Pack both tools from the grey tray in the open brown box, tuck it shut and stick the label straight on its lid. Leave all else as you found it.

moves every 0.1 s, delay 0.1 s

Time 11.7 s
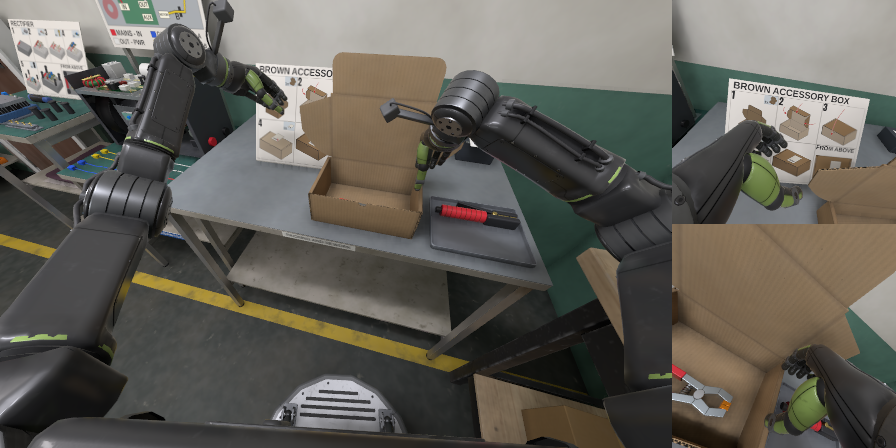C548 R552578362501600503531496595068t515505624i521589625m504588625r488589621l472589609e603554296 L463554407570571507510500400060t515491624i521416626m504416625r488415622l473413609e422559313

R551504493498502500500
R550508495499502500500
R548515498
R546520500499501500500 L500499499
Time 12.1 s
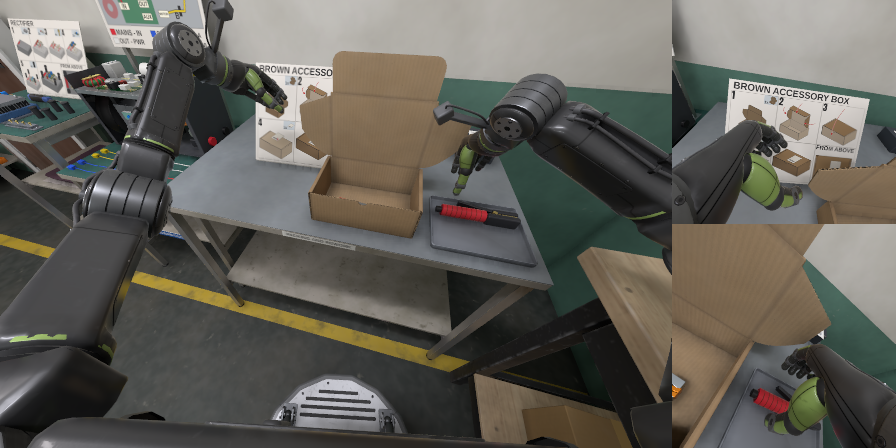C548 R574581360500600501534499594068t515505624i521589625m504588625r488589621l472589609e616555284 L463554407570571507510500400060t515491624i521416626m504416625r488415622l473413609e422559314

R545522501
R541522502
R525514501
hold
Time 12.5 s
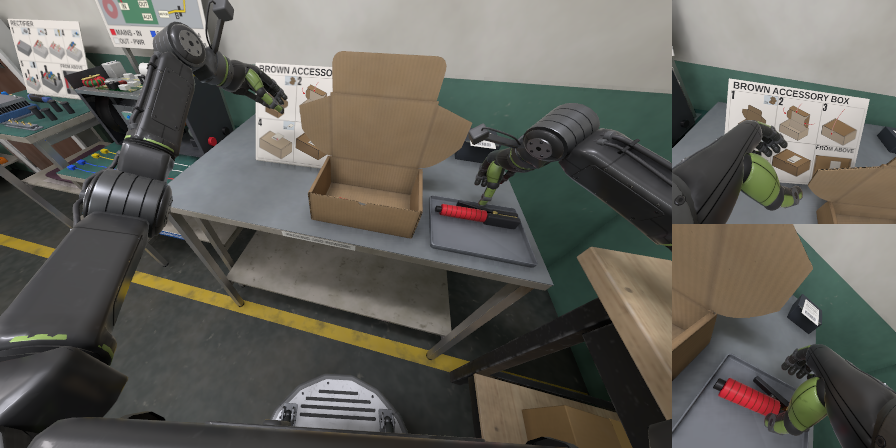C548 R592591361499600500535500594068t515505624i521589625m504588625r488589621l472589609e623559273 L463554407570571507510500400060t515491624i521416626m504416625r488415622l473413609e422559314

hold
hold
hold
hold
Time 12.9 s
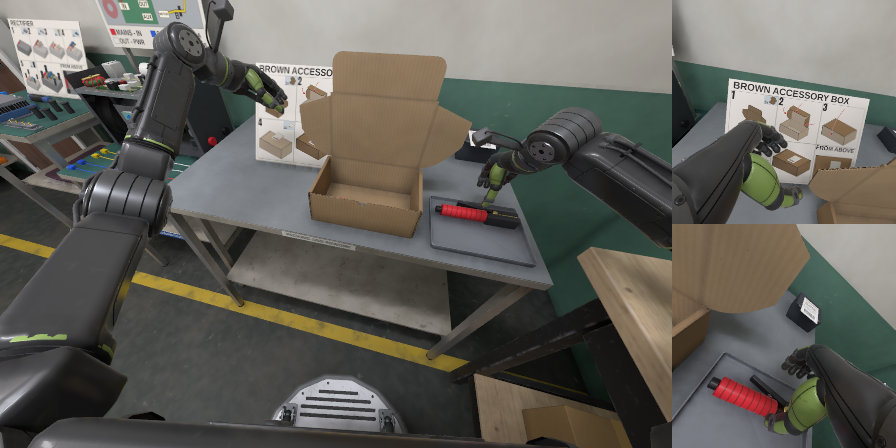C548 R593591361500600500535500594068t515505624i521589625m504588625r488589621l472589609e624559273 L463554407570571507510500400060t515491624i521416626m504416625r488415622l473413609e422559314

R498498499
hold
hold
hold
R499519498
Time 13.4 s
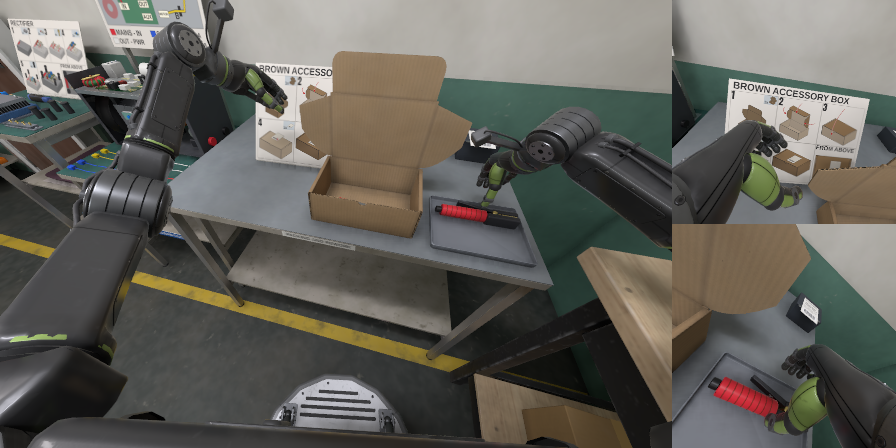C548 R592591361500600500535500594068t515505624i521589625m504588625r488589621l472589609e624559273 L463554407570571507510500400060t515491624i521416626m504416625r488415622l473413609e422559314

R498538497e502511494
R498541497e502510494
R499529499
R499515499
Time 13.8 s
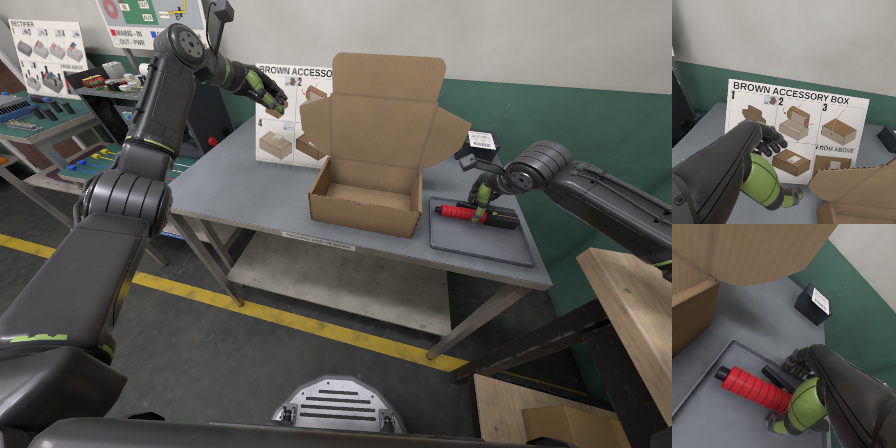C548 R592605360500600500535500594068t515505624i521589625m504588625r488589621l472589609e624563271 L463554407570571507510500400060t515491624i521416626m504416625r488415622l473413609e422559314

hold
Ri501501500
Ri501501500m500502500
Rt500507500i501494500m500495500r500494500l500496500
Rt500513500i500488500m500488500r500488500l500489500
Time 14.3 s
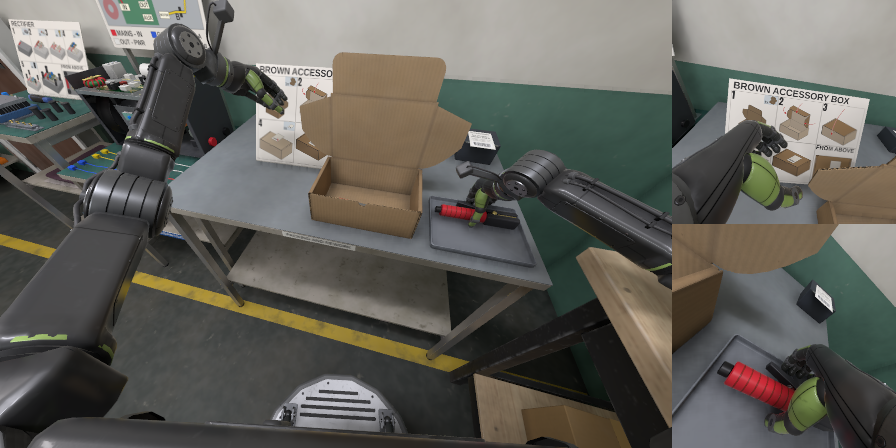C548 R592608360500600500535500594067t515505624i521587625m504587625r488589621l472589609e624564271 L463554407570571507510500400060t515491624i521416626m504416625r488415622l473413609e422559314

R499499500t500512500i500488500m500488500r500487500
R498498500t500511500i500488500m500488500r500488500
Rt500496500i500491500m500488500r500488500l500492499
R498498499t501499500i500499500m500501500r500495500l500494500
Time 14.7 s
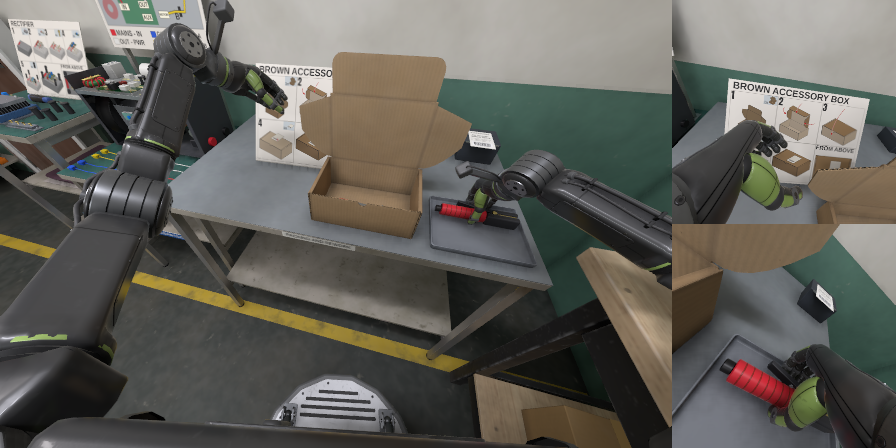C548 R591608361500600500535500594043t514516625i521575626m504573626r488573621l473578609e624564271 L463554407570571507510500400060t515491624i521416626m504416625r488415622l473413609e422559314

R497498499t502515498i499496499m500500499
Rt503532493i499492497m500500498
R498497500t503536490i499485496m500492497r500496499
R500492499t502531491i500481496m500490497
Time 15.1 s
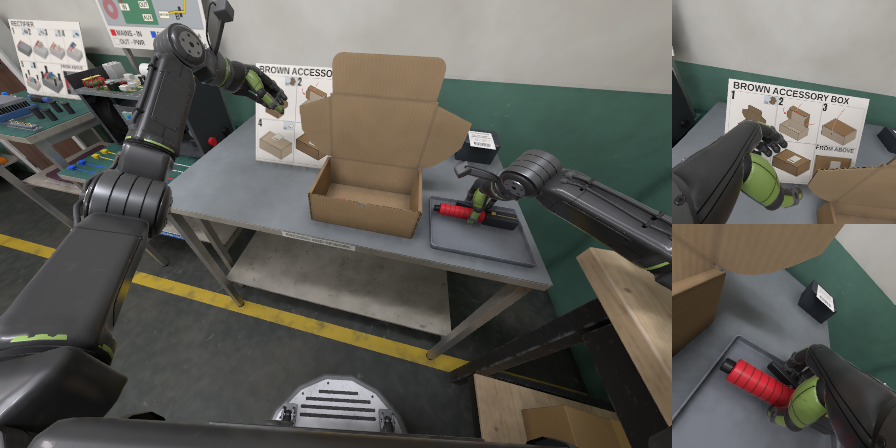C548 R591608361500600500535500594042t516518624i521576626m504574625r488571622l473572609e624564271 L463554407570571507510500400060t515491624i521416626m504416625r488415622l473413609e422559314

R502483498t501531491i500478495m500487497l500497500
R502468495500501500500r501494499
R499456492t501532490
R497448491
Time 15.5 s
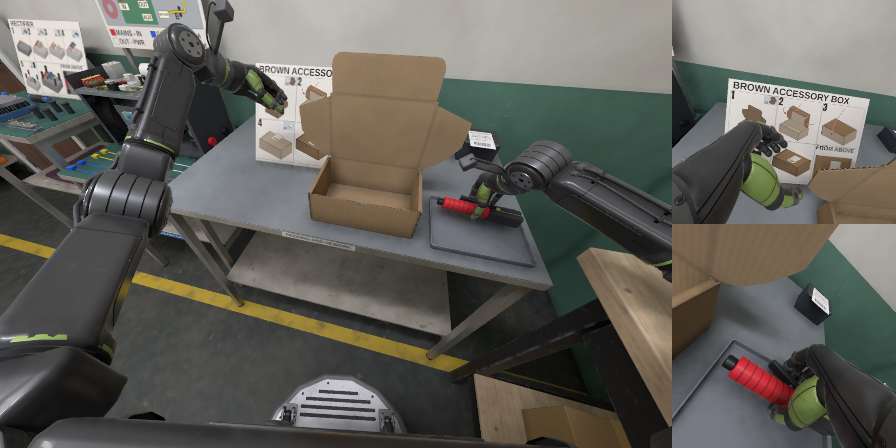C548 R591602360500600500536500593041t516519624i521576625m504573625r487570622l473570609e624562271 L463554407570571507510500400060t515491624i521416626m504416625r488415622l473413609e422559313

R495447491500501499500
R486451494
R474457498e488483521
R462471505e482486529
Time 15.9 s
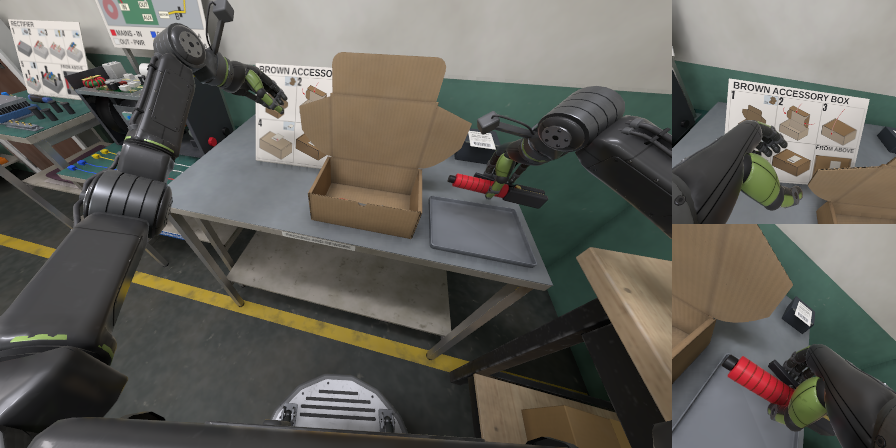C548 R587579357500600500537500593041t516519624i521575625m503573625r488570622l473569609e622554276 L463554407570571507510500400060t515491624i521416626m504416625r488415622l473413609e422559314

R454486510e475493533
R449496512t500533490r500494498e471497535
R449497513e469496533
R449498513e466496532
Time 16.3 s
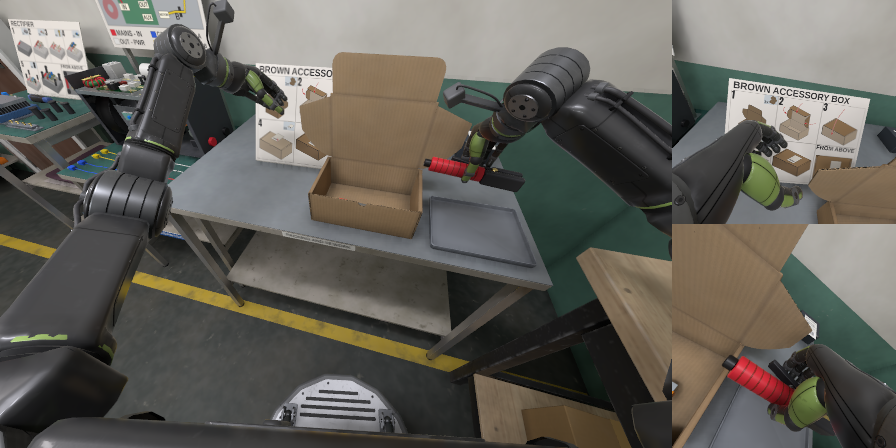C548 R571574360500600500537500593041t516519624i521575625m503573625r488570622l473569609e614552287 L463555407570571507510500400060t515491624i521416626m504416625r488415622l473413609e422559313

R449499512e464497530
R449499513e463496527
R449499513501500500500e462496524
R450502514504500499500t499533490e462499521
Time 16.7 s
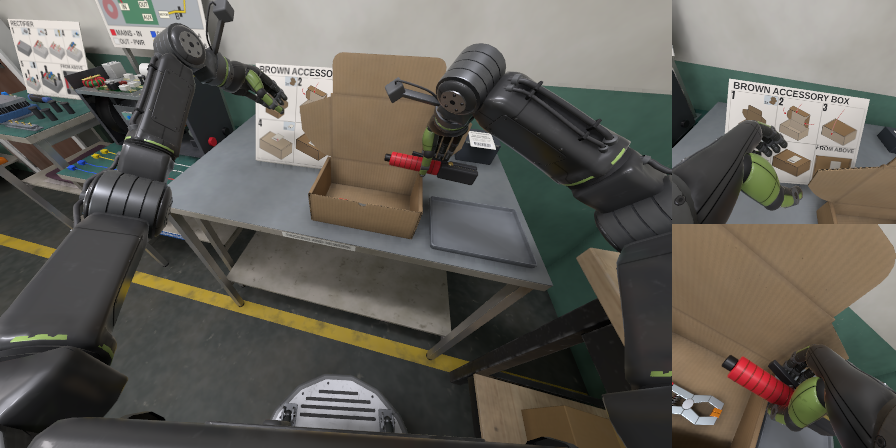C548 R549574366500600500537500593041t516518624i521575625m503572625r487570621l473569609e599550299 L463554407570571507510500400060t515491624i521416626m504416625r488415622l473413609e422559313

R451504514508499497500e461501519
R452508514511498496500e464502515
R456510514513498496500
R473506508509499497500
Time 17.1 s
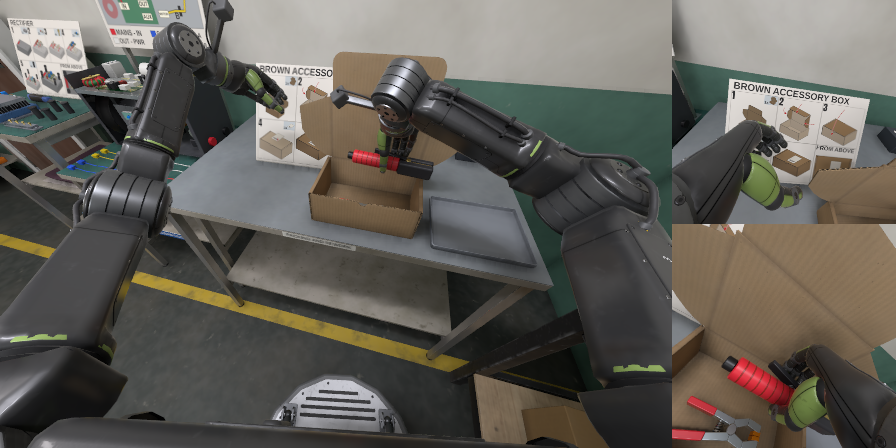C548 R525576374505599512535487593041t515518624i521575625m503573625r487570621l473569609e579550309 L463554407570571507510500400060t515491624i521416626m504416625r488415622l473413609e423559313

R491500502
hold
hold
hold
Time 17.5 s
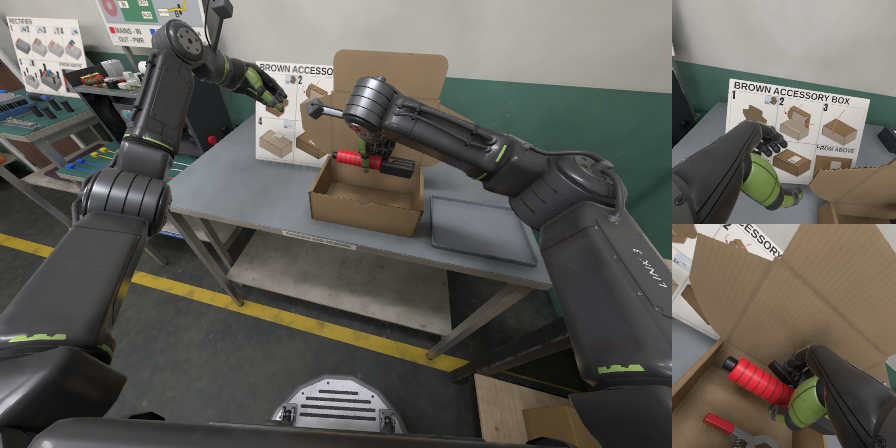C548 R521577376507598518534481592041t515518624i521575625m503573625r487570621l473569609e577550309 L463553407570571507510500400060t515491624i521416626m504416625r488415622l473413609e423558313

hold
hold
R502498499t498533490m501489497
hold
hold
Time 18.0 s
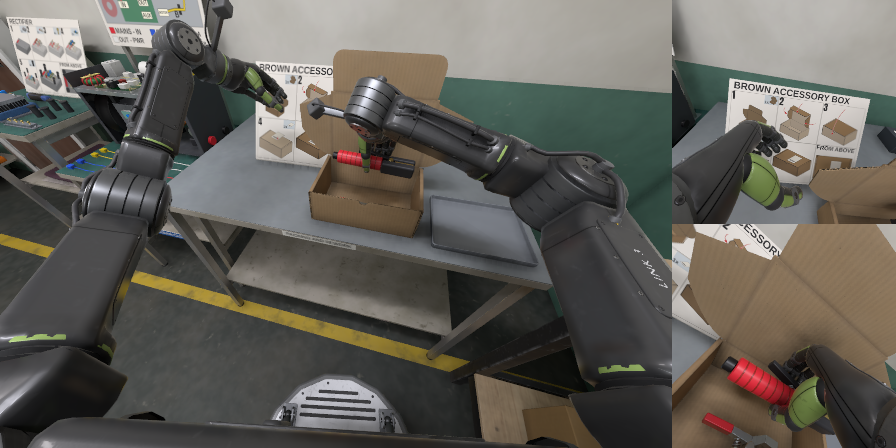C548 R521577376507598518534481592041t514518624i521575625m504573626r487570621l473569609e577550309 L463553407570571507510500400060t515491624i521416626m504416625r488415622l473413609e423558313

hold
R500515500
R499532501
R499541501
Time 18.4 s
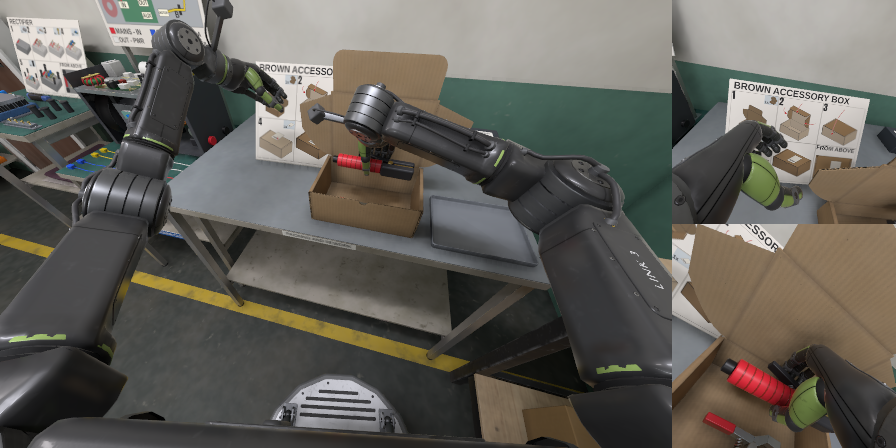C548 R521582376507598518534481592041t513518624i521574625m504573626r487570621l473569609e578552309 L463553407570571507510500400060t515491624i521416626m504416625r488415622l473413609e423558314

R498539502t501534490i500481496
R499537501e499517499
R499533501
R500524500
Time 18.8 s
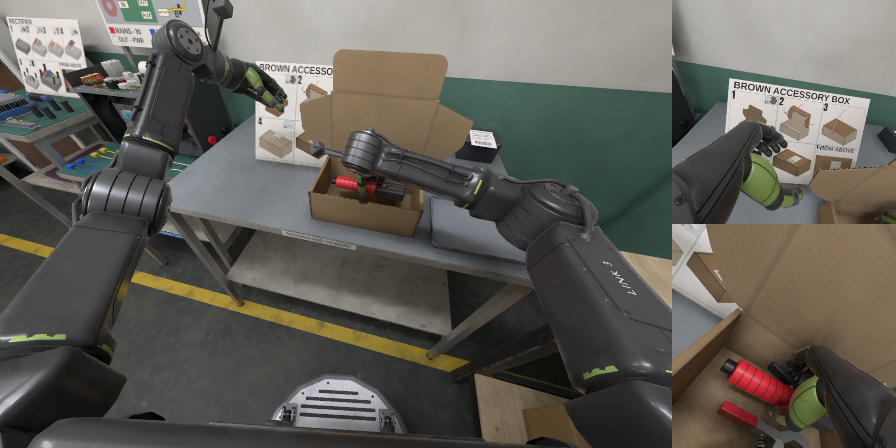C548 R520599377507598518534481592041t513518624i521574626m504573626r487570621l473569609e577561309 L463553407570571507510500400060t515491624i521416626m504416625r488415622l473413609e423558313

R499516499
R500507499
hold
hold
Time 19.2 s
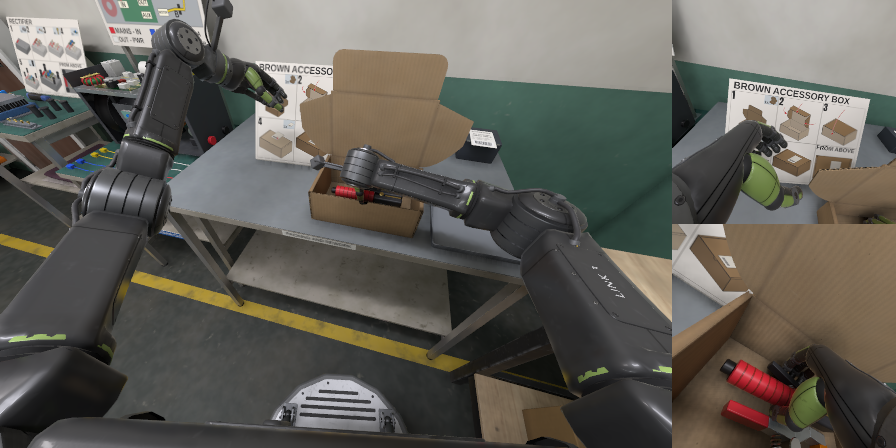C548 R520606378507598518534481592041t513518624i521574626m504573626r487570621l473570609e577565308 L463553407570571507510500400060t515491624i521416626m504416625r488415622l473413609e423558313

R501500499t501526493i500486497m500492497r501495499l499500500 Lt500495500i500504500m500504500r500505500l500504500
R501501499t500509499i500495499m500497499r500498500
Rt500499500i500501500m500501500r500501500l500501500 Lt501497500i500501500m500501500l500503500
R500499498t500497500i500503500m500503500r500503500l501503500 Lt501487498i500506499m500504499r500501500
R500485496499498501500t500495500i500505500m500505500r500505500l501506500 L501500499t500495500i500503500m500502500
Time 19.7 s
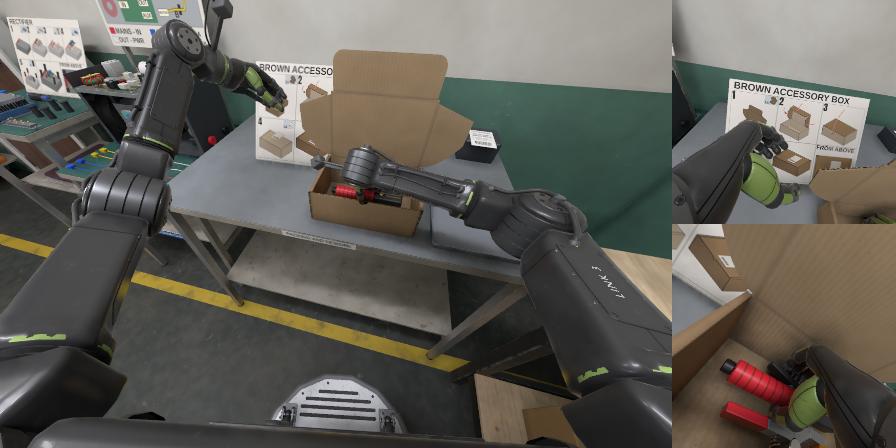C548 R520606378507598517534481592044t514517624i521576626m504574626r487572622l472570609e577565308 L463553407570571507510500400053t515486624i521419626m504419625r488420622l473417609e423558314

R499466495497496501500t500494500i500506500m500507500r500507500l500510500 Lt500502500i500501500m500501500
R500452495496496501500t501496500m500505500r500507500l500509500e502474502 Li500498500
R501449494496496502500t501500500i500499500m500502500e503473501
R511451492497497504500t501502500i500498500m500499500r500502500e513478497 L501499498i500499500
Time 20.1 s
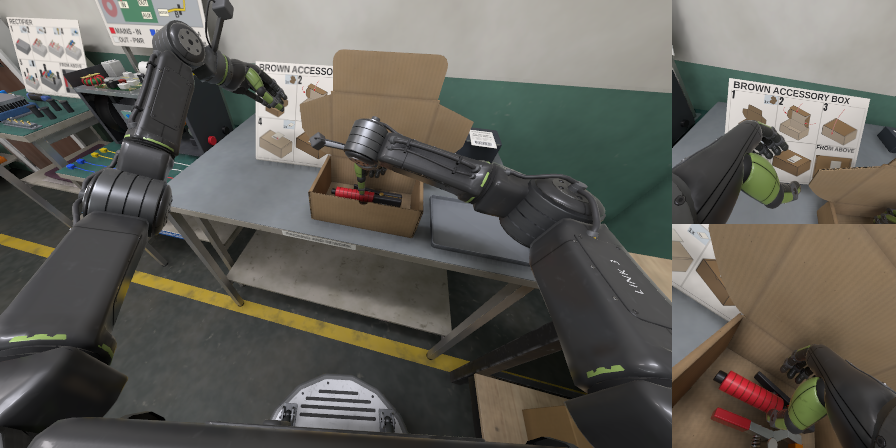C548 R519591376504599513530486594056t514511624i521582626m504581626r487580622l473581609e578559309 L463554407570571507510500400049t515485624i521421625m504420625r488420622l473417609e423559313

R521457489498498507500e522483493 L503500498
R535467486500501510500 L505500498
R545477484502503512500t500501500 L505499498
R549486483503504513500 L505500498
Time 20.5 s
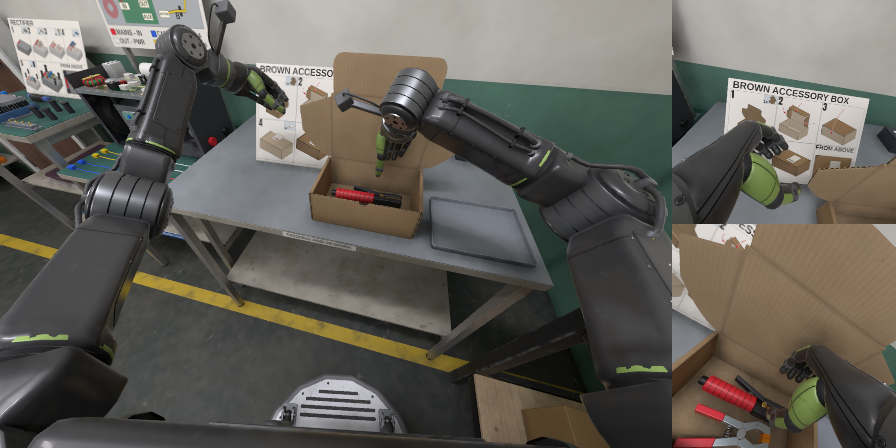C548 R532575371490599512531491595052t515513624i521580626m504580626r487581622l473582609e593554303 L464555406570571507510500400051t515486624i521420625m504420625r488420622l473417609e423560313

R550486483504505513500 L504499498
R549486483504505513500e543506466 L504499498
R549487483504505513500e541504462 L503500498
R548487483504505513500e538504459 L503500498
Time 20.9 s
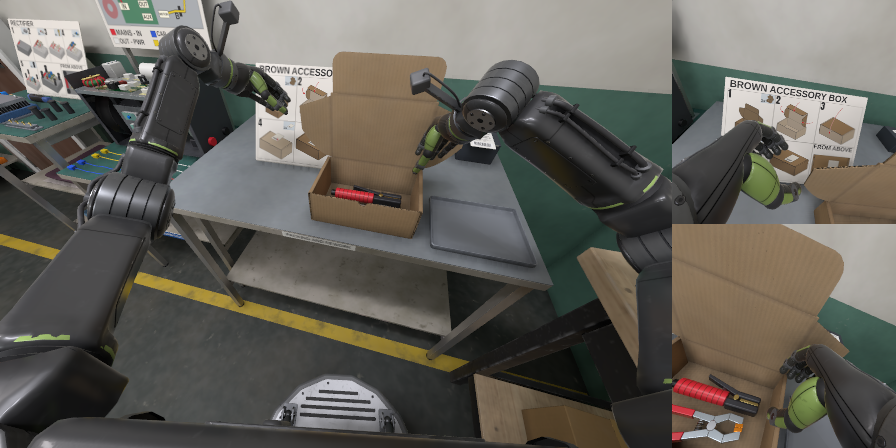C548 R550570365474595519538492592052t515514624i521580626m504580626r487581622l473582609e608556292 L466555406570571507510500400051t515486624i521420625m504420625r488420622l473417609e423560314

R549487483503506513500 L503500498
R548486486503505513500 L503499498
R546485492504505513500 L503498498
R540484507505506514500 L502500498
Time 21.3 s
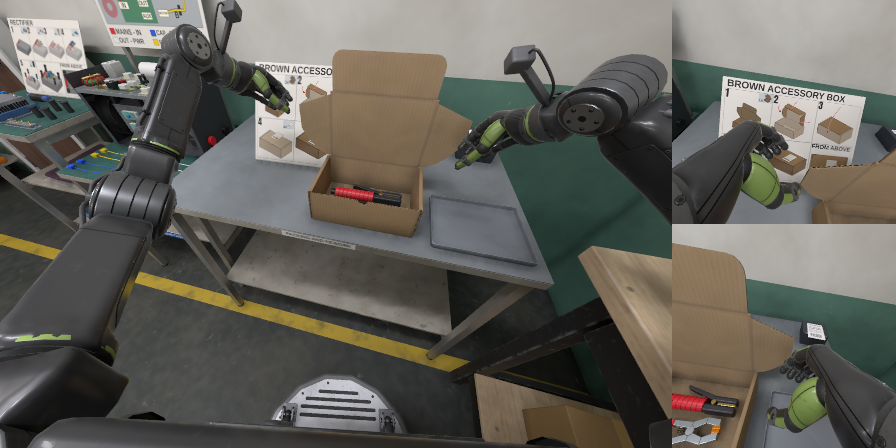C548 R570564360458587526547496588052t515514624i521580626m504580626r487581622l473582609e623557274 L467554406570571507510500400051t515486624i521420625m504420625r488420622l473417609e423560314

R532483523506506514500 L502501498
R523483536506506514500 L502501499
R514484539506506512500 L502500499
R506491525504504507500
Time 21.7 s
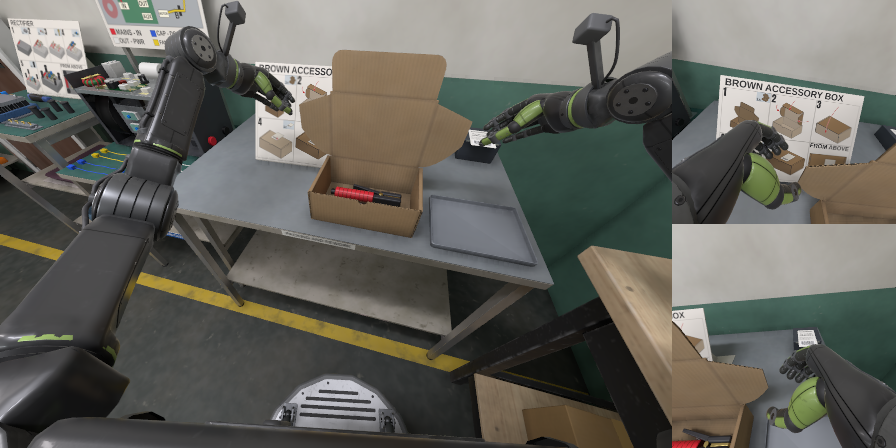C548 R583557371444574537555500584052t515514624i521580626m504580626r487581622l473582609e626558269 L469555406570571507510500400051t515486624i521420625m504420625r488420622l473417609e423561314

R501495508
hold
hold
hold
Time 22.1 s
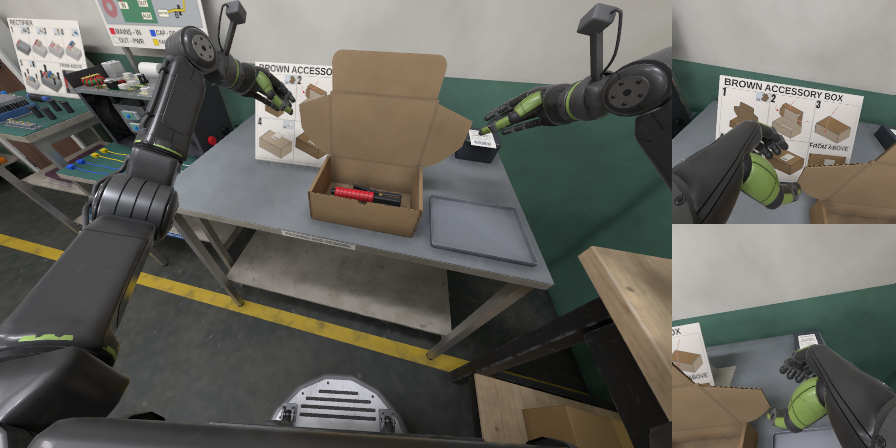C548 R584555375442570540557500582051t515514624i521580626m504580626r487581622l473582609e624559273 L469555406570571507510500400051t515486624i521420625m504420625r488420622l473417609e423561314

hold
R498500500
R497499500
hold
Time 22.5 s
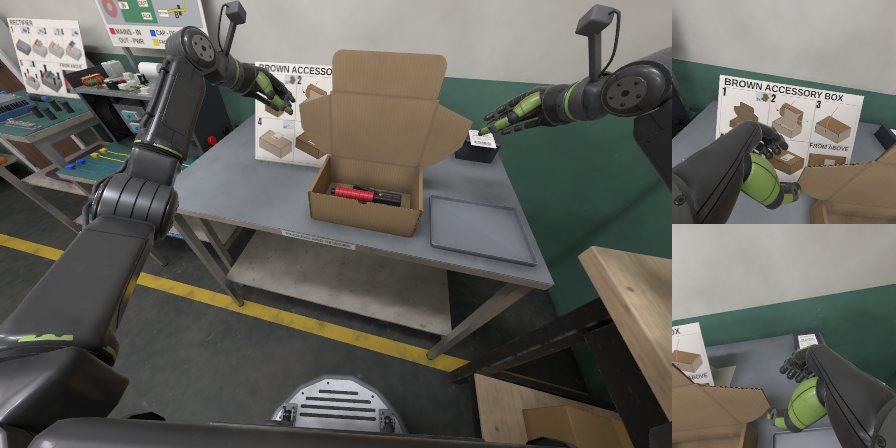C548 R584555376442571540557500582051t515514624i521580626m504580626r487581622l473582609e624559273 L469555406570571507510500400051t515486624i521420625m504420625r488420622l473417609e423561314

hold
hold
R491501501t500512500i500488500m500487500r500488500l500489500 L506502497t500488500i500512500m500512500r500512500l500512500
R483504503e496498507 L513504495
R480505504t500512500i500487500m500487500r500487500l500490500e494499510 L517505494t500489500i500512500m500512500r500512500l500511500
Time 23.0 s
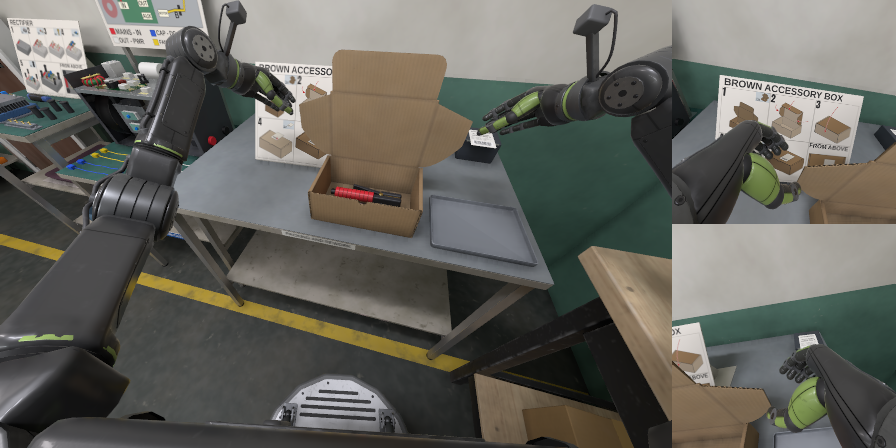C548 R582555376442571540557500582046t515516625i521577626m504577626r487578622l473579610e623559274 L470555405570571507510500400046t515484624i521423626m504423625r488423622l473420609e423561314

R481504504t500510500r500494500 L517505494t500491500m500505500
R480505504t500503500i500494500m500495500r500494500l500496500 L516505494t500498500i500506500m500505500r500505500l500505500
R481504504t500504500l500495500 L515504494t500497500m500504500r500504500l500505500
R489502502t501505499i500495499m500497499 L509502496t500498499i500502499m500501499
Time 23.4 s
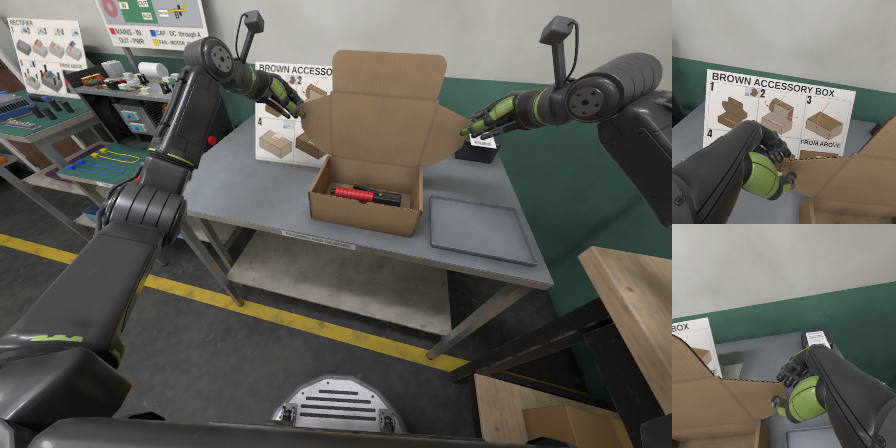C548 R574558378442571540557500582019t515530625i521564626m504564626r487565622l473569610e621560277 L477558403570571507510500400021t515471624i521435626m504435625r488435622l472432609e425565314

R495500500t500502500i500499500m500499500 Lt501487497i500507498m500503499
Lt500497500i500502500m500501500
Ri500501500m500501500 Lt501491497i500506498m500504499
Lt501485494i499509497m500505498r500505500l500505500
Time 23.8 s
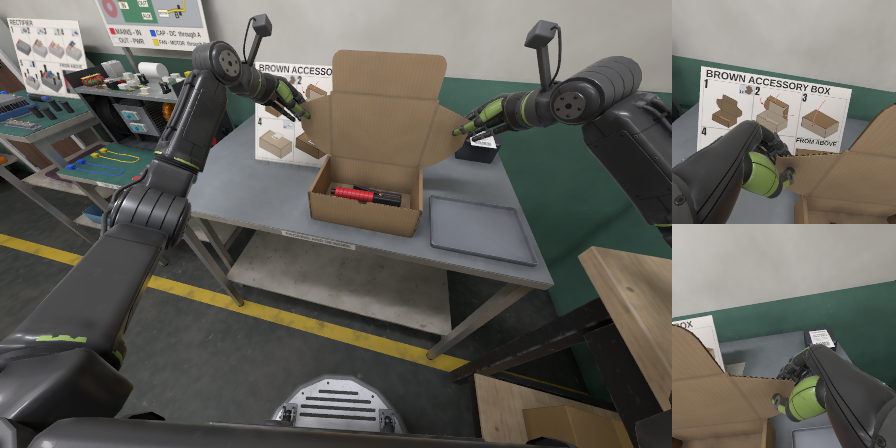C548 R571559379442571540557500582015t515532624i521562626m504562626r487563622l473565610e620560279 L480559403570571507510500400010t516464623i521441625m504438625r488438622l472436609e426566314

Lt499504502i500496501m500499501r499500500l500500499
R500498499 Lt499510503r500499500l500499500
Lt499511503i501492502
L499499498t500505501i500498501
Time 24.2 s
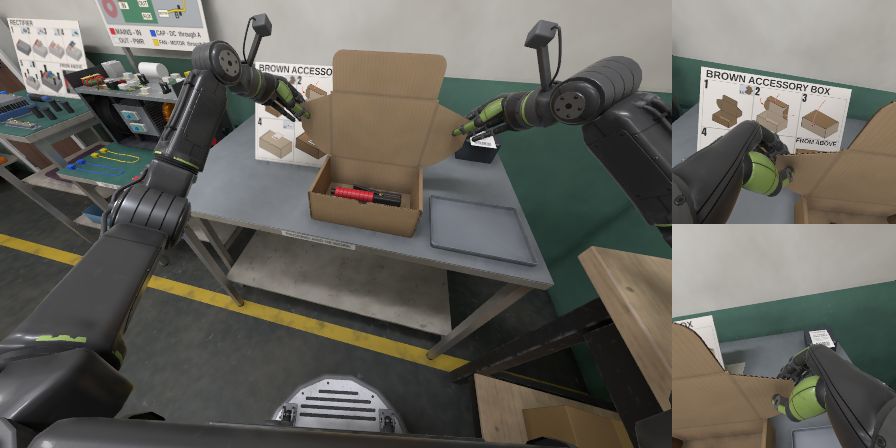C548 R571559379442571540557500582015t515532625i521562625m504562625r487563622l473565610e620560279 L480559403570571507510500400011t515465624i521440625m504439625r487438622l472437609e426566314

Lt500501500
R499498498 Lt500499500i500501500
hold
R498498497500504500500t500506500i500495500m500495500r500494500l499494500 L499499497500496500500t500494500i500506500m500505500r500506500l500506500
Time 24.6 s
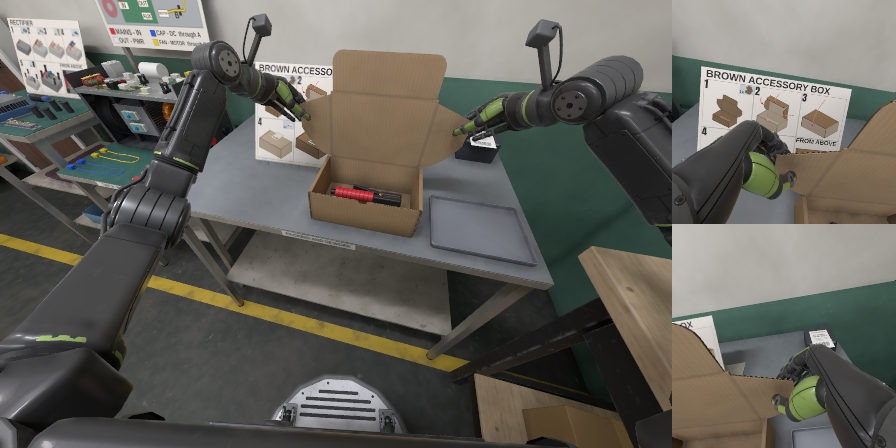C548 R571559379442571540557500582015t515532625i521562625m504562625r487563622l473565610e620560279 L480559402570571507510500400016t515469624i521438626m504438626r488438622l472436609e426566314

R496499493500511500500 L499499492500489500500
R494499490500516500500t500506500i500495500m500495500r500499499l500494500 L499499488500484500500t500495500i500506500m500506500r500506500l500506500
R493499489500517500500t500501500i500494500m500494500l500494500 L500500487500483499500t500499500i500507500m500506500r500500499l500506500
R491499488500518500500i500495500m500495500l500494500 L501500486500483499500m500506500l500505500
